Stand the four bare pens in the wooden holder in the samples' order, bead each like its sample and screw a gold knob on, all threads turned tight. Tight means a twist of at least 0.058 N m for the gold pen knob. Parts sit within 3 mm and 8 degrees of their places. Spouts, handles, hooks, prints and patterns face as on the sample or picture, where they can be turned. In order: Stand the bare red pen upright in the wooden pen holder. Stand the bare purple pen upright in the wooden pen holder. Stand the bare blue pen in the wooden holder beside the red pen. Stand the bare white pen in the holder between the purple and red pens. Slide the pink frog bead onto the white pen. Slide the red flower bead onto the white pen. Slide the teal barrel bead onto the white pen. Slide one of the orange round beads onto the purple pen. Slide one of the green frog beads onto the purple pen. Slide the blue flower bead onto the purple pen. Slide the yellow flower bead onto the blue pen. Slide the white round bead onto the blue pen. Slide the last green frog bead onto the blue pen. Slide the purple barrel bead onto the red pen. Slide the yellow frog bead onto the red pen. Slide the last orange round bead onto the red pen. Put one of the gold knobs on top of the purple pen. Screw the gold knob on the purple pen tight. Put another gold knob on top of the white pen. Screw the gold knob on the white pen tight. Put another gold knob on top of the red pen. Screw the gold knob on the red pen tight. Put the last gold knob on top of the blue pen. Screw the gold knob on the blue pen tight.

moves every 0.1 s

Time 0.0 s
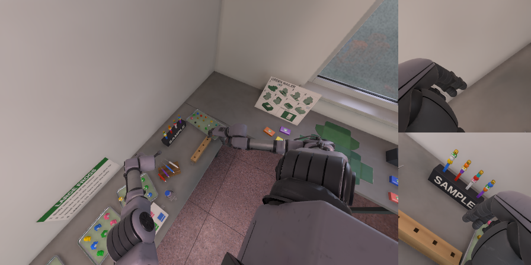C560 R530697350500600500416500554096t515488623i526605624m505606625r484606622l460602603e616618299 L419703314500600500584500445096t515512623i526395624m505394625r484394622l460398603e458607235

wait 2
Rr501490501l500498501
Rr504458494l505476507
Rr505437467l511447495
Rr503449447l512440467
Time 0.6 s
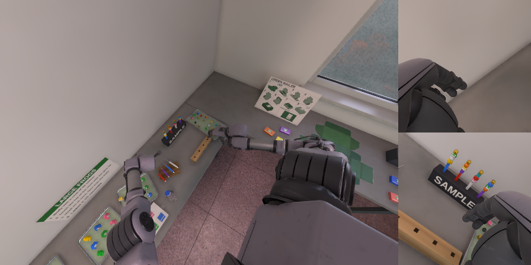C560 R530697350500600500416500555096t515488623i526605624m505606625r488562613l466574610e616618299 L419703314500600500584500445096t515512623i526395624m505394625r484394622l460398603e458607235

Rr501478457l507462454
Rr500496479l501490466
Rr500499493l499502485
Rr500500495l500501494
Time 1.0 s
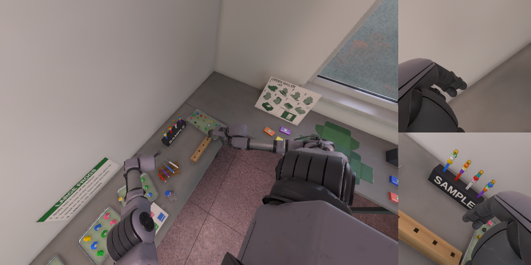C560 R530697350500600500416500555096t515488623i526605624m505606625r489539569l473538563e616618299 L419703314500600500584500445096t515512623i526395624m505394625r484394622l460398603e458607235

Rt500503501i500497501m500496500l500500496
R500501501t500507501i499493501m500493500
R500501501500501500500t500510501i499490501m500490500
R499502502499502501500t500511501i499490500m500489500
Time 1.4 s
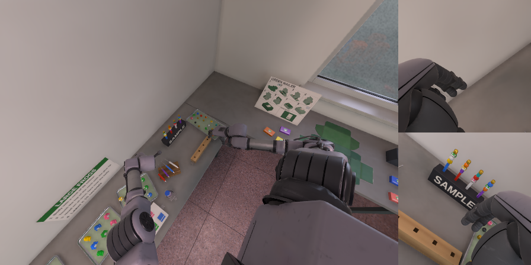C560 R530697351500600500416500555089t515495624i525598626m505599625r489540566l473538559e616619299 L419703314500600500584500445096t515512623i526395624m505394625r484394622l460398603e458607235

R499503502499502501500t500510500i499490500m500489500
R500504503499502501500t500511500i499490500m500489500
R500504503499502501500t500511500i499490500m500489500
R499503503499502501500t500511500i499490500m500489500
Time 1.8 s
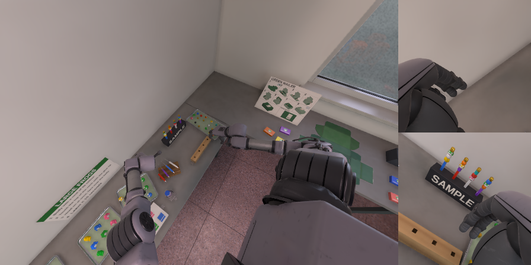C560 R530699352498600498418500557062t515508625i524585626m505585625r489540566l473538559e615620298 L419703314500600500584500445096t515512623i526395624m505394625r484394622l460398603e458607235

R499503503499502501500t500511500i499490500m500489500
R499504503498503501500t500510500i499489500m500489500
R499504503498503501500t500509500i499489500m500489500
R499504503499502501500t500510500i499493500m500489500
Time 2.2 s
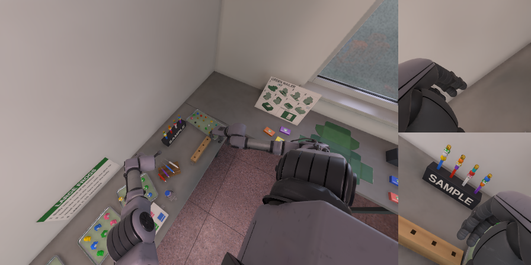C560 R529700353497600496420500560036t515520625i523571626m505571625r489540566l473538559e613622298 L419703314500600500584500445096t515512623i526395624m505394625r484394622l460398603e458607235

R499503502499502501500t500509500i499494500m500495500
R499504502499503501500t500504500i500495500m500496500
R499504503499503501500i500498500m500499500
R499504502499502501500t500505499i500496499m500496499r500501499
